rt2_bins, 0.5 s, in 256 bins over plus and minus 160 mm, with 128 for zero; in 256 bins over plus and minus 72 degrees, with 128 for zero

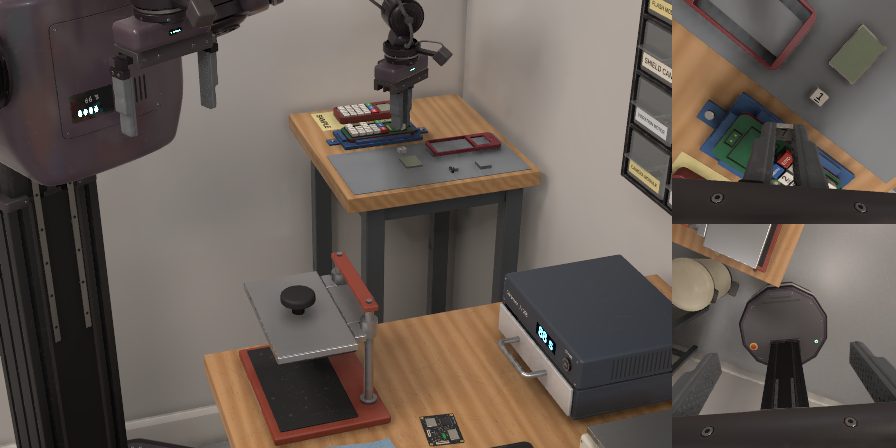R 306 -29 357, 0 0 -100, 0 -100 0, 110. L 45 691 48, 1 0 -100, 11 -99 0, 13. Base. Camera 1346 -782 880, -62 62 -47, 71 70 -1

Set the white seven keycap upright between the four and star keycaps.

0 128 128 128 128 128 128 0 70 106 126 128 128 210 234 128 128 128
